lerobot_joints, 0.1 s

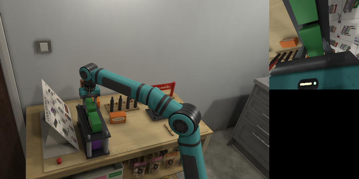R joints -44 16 74 0 89 36, 613 526 213, 0 0 -100, -13 99 0, 50. Camera -411 613 985, 80 -28 -53, -26 -96 10
{"j1.pos": -43.6, "j2.pos": 16.3, "j3.pos": 74.0, "j4.pos": 0.1, "j5.pos": 89.4, "j6.pos": 36.3, "grip.pos": 45}

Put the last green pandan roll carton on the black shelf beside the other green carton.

{"j1.pos": -43.5, "j2.pos": 16.2, "j3.pos": 74.7, "j4.pos": 0.1, "j5.pos": 88.7, "j6.pos": 36.2, "grip.pos": 44}
